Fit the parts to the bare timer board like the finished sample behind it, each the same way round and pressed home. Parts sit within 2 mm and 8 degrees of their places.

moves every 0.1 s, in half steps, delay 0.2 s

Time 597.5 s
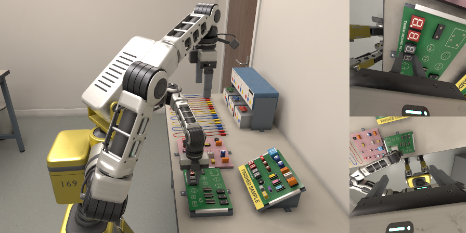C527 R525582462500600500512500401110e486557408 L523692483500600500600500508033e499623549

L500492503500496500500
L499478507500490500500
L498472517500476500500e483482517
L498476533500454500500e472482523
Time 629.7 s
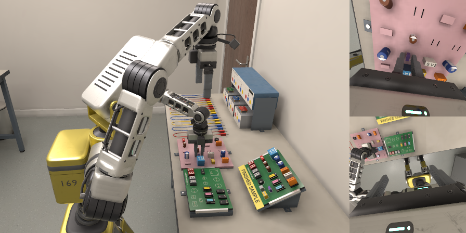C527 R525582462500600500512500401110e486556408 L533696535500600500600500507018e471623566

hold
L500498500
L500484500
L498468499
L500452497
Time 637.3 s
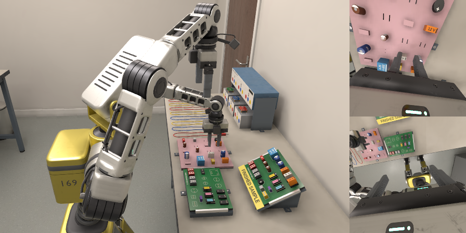C527 R525582462500600500512500401110e486556408 L552686545500600499600500507030e482621562

L526506593
L519516564
L511526533
L505528512
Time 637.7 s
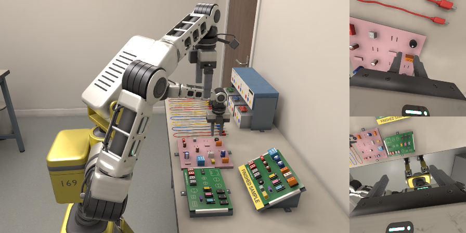C527 R525582462500600500512500401110e486556408 L558686569500600499600500507030e487622559

L504522501501500498500
L501514498
L501506498
hold
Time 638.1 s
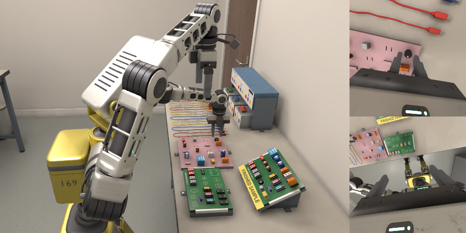C527 R525582462500600500512500401110e486556408 L559692573500600500600500507030e490625557

L500502500
hold
hold
hold
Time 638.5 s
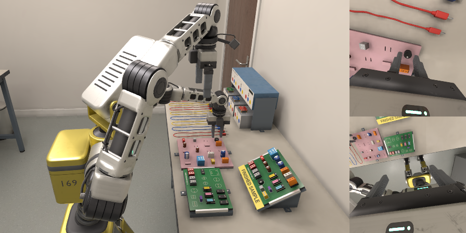C527 R525582462500600500512500401110e486556408 L559693573500600500600500507030e490625557

L500510500
L500520500
L500522500
L501518498
L501512498
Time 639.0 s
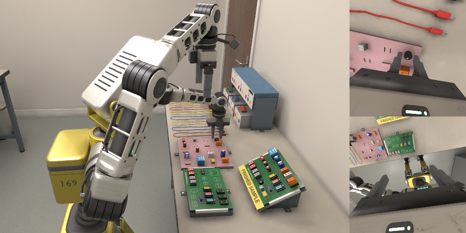C527 R525582462500600500512500401110e486556408 L559695573500600500600500507030e490626557

L500504500500500500469
L500500500
hold
hold
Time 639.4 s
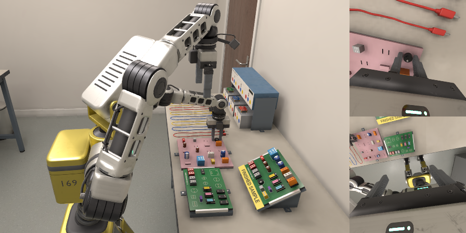C527 R525582462500600500512500401110e486556408 L559698573500600500600500507021e491627557

L500498500
L500486500
L500470500
L497454495
L493448484
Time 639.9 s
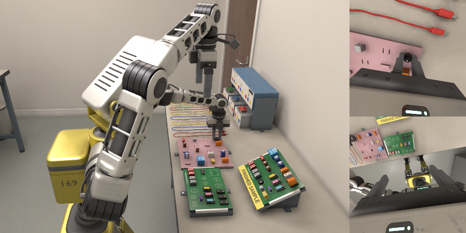C527 R525582462500600500512500401110e486556408 L559696573500600500600500507021e490627557

L484456457e473472513
L475472428
L466488405
L462496391
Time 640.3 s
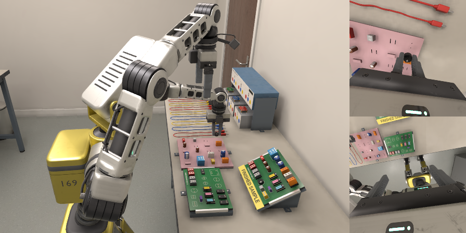C527 R525582462500600500512500401110e486556408 L557686566500600500600500507021e487622559

L459500385
L459500385
L460500384e501490498
L460502384
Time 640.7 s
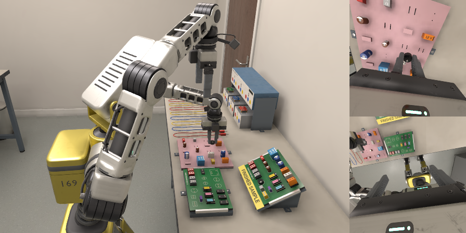C527 R525582462500600500512500401110e486557408 L549685543500600501600500507021e480621563

L460502384
L460502384
L459500385
L459500385
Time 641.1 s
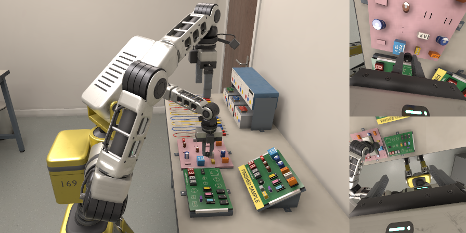C527 R525582462500600500512500401110e486557408 L540685519500600501600500507021e482619562

L459500385e555492463
L459500385e562490456
Re498498499 L460500390e564496447
L464504398e560502446
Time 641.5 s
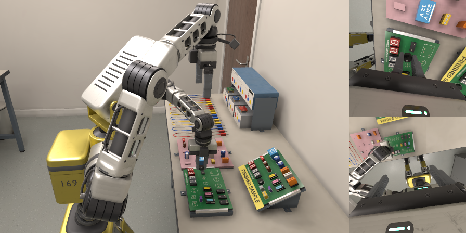C527 R525582462500600500512500401110e486557408 L531685494500600501600500507021e492619556

L473512424e547508451
L484518452e530508468
L493524478
L498524496
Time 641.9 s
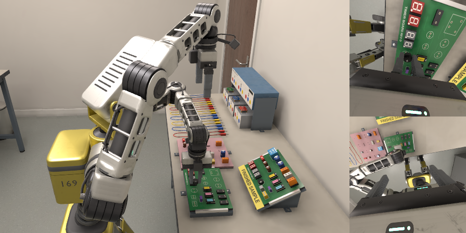C527 R525582461500600500512500401110e486557408 L524687475500600501600500507021e504619544

L500518500
L502510501
hold
L500502500
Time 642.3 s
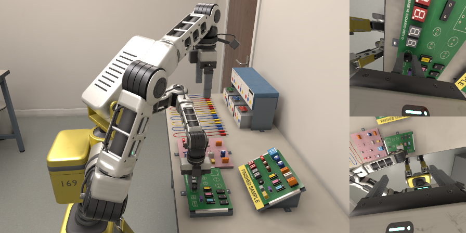C527 R525582462500600500512500401110e486557408 L523691473500600500600500507021e506621542

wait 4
L500502503
hold
L500502500
L500502500
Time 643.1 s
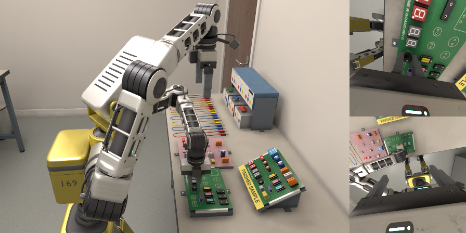C527 R525582462500600500512500401110e486556408 L524692473500600500600500507021e506622542

L500504500
hold
L500504500
L500510500
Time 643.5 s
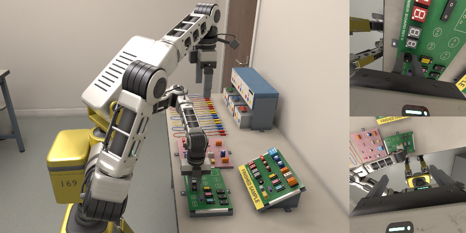C527 R525582462500600500512500401110e486556408 L524692474500600500600500507021e506622542

L500518500
L500520500
L500522500
L500522500
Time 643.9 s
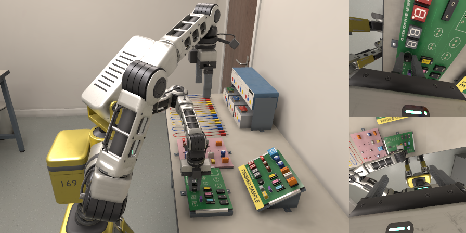C527 R525582462500600500512500401110e486556408 L524693474500600500600500507021e507623542

L500524500
L500526500
L500524500
L500516500
L500508500
L500502500
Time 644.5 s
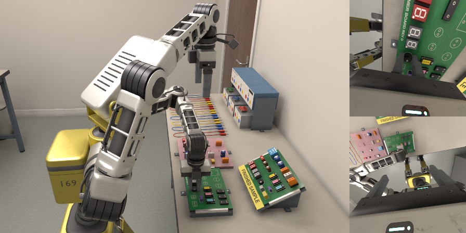C527 R524582462500600500512500401110e486556408 L524694473500600500600500507021e507623542

L500498500
hold
hold
hold
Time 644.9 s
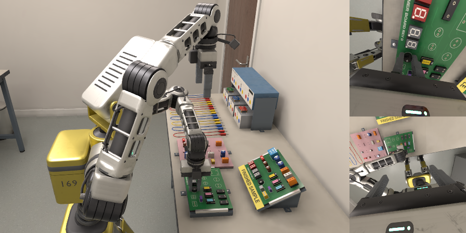C527 R525582461500600500512500401110e486557408 L524694473500600500600500507021e507623542

L500498500500500500510
L500498500500500500507
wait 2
L500490500
L500474503
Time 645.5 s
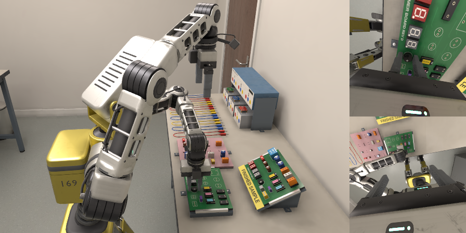C527 R525582462500600500512500401110e486557408 L524693473500600500600500507028e507623542

L501466517
L502472541
L504484572e446486557
L506494603e423490571
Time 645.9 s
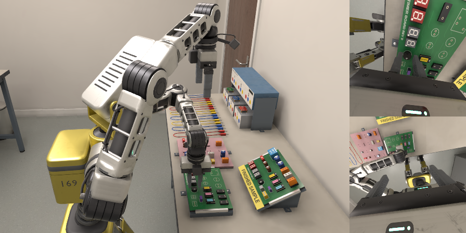C527 R525582461500600500512500401110e486556408 L524689475500600500600500507028e505621543

Re500498500 L509498621
L510500627
L508500628500500500497
L508500628
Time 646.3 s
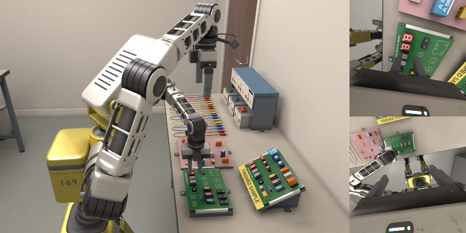C527 R525582462500600500512500401110e486556408 L525686495500600500600500507028e490619557

L508502628
L510500627
L510500627
L508500628503500500500e455498506
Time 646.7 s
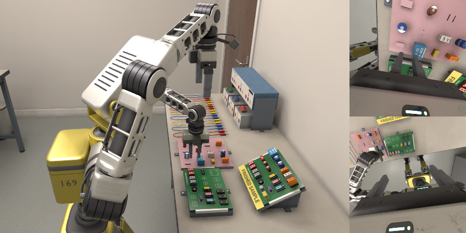C527 R525582462500600500512500401110e486556408 L527687523500600499600500507025e470621566

L508500628e466496505
L510500627
L509504613
L507508590
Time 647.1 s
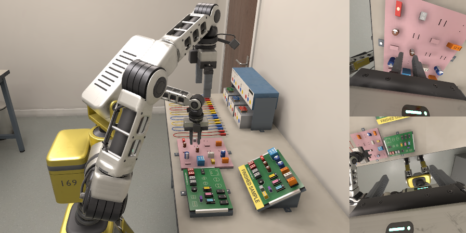C527 R525582462500600500512500401110e486556408 L529686550500600500600500508025e460621569

L505514559
L503520527
L502520507
L500514500
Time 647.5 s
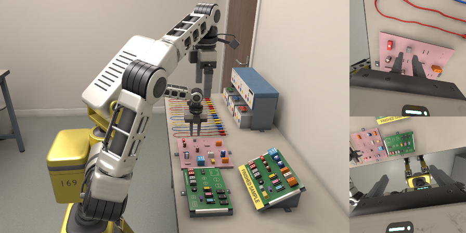C527 R525582462500600500512500401110e486556408 L530688570500600500600500507025e459622569

L500508500
hold
L500502500
hold
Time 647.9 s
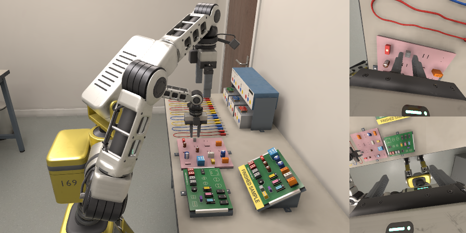C527 R525582462500600500512500401110e486556408 L530691571500600500600500507025e459623569

hold
hold
L500510500
L500522500
L500526500
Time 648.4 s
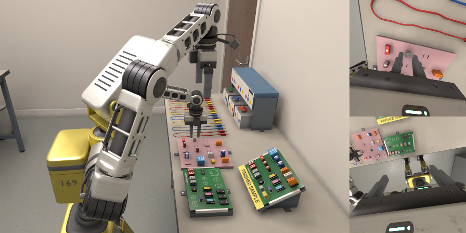C527 R525582462500600500512500401110e486556408 L530692571500600500600500507025e459623569

L501522498
L501512498
L500504500500500500475
L500500500
